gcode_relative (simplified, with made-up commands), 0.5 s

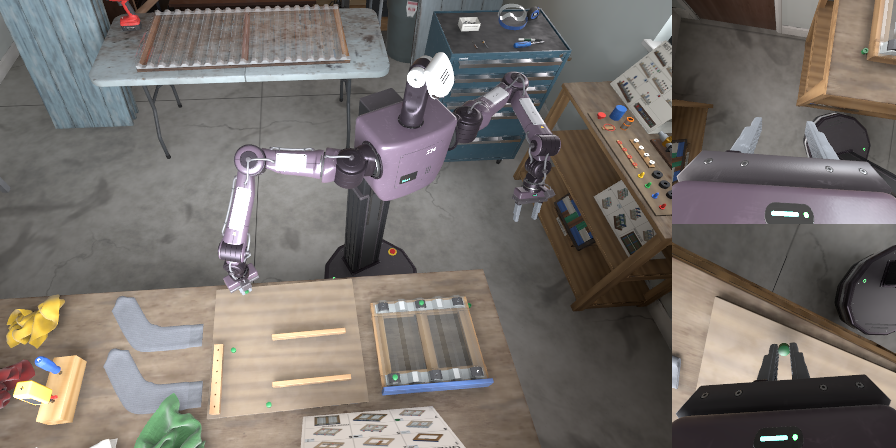R 76 -644 42, 0 0 -100, -12 99 0, 16. L 355 386 204, 35 -11 -93, -34 -94 -1, 62. Base. Camera 802 -670 1404, -50 28 -82, 46 89 2

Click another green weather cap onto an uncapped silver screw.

T1 G91 G1 X34.2 Y51.7 Z52.3 A0.0 B0.0 C-4.7 S0.0
T2 G91 G1 X-0.5 Y0.5 Z0.0
